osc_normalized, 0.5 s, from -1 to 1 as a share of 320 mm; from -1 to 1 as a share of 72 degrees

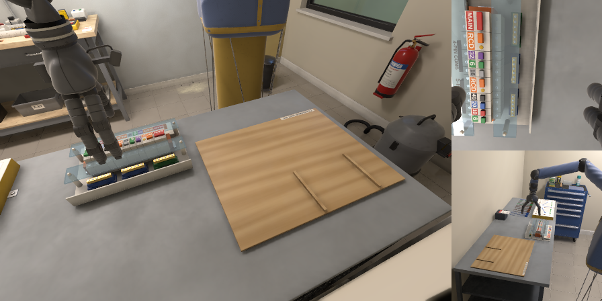R 821 -393 1058, 1 0 -100, 94 33 1, 141, tips 0 -83 177, 15 80 179, -15 81 179. Base. Camera 1186 -134 1337, -70 1 -71, 5 100 -3

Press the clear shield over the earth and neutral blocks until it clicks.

[0.001, -0.003, 0.066, 0.000, 0.000, 0.000, -1.00, 0.000, -0.007, -0.002, 0.000, 0.009, -0.001, 0.000, 0.006, 0.000, 0.000, 0.000, 0.000]
